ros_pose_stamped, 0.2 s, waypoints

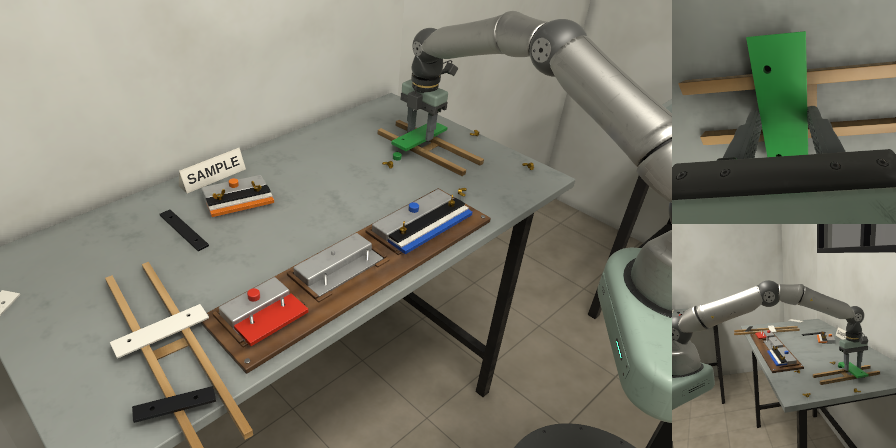R 496 -540 39, 0 -1 -100, -79 61 -1, 49. Camera 480 813 768, 13 -78 -61, -99 -17 0
pose: {position: {x: 0.4958, y: -0.5404, z: 0.0386}, orientation: {x: -0.442, y: 0.897, z: -0.004, w: 0.001}}
gripper: {position: 0.0492}

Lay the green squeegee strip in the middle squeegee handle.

pose: {position: {x: 0.5026, y: -0.5187, z: 0.0586}, orientation: {x: -0.442, y: 0.897, z: -0.004, w: 0.001}}
gripper: {position: 0.0392}
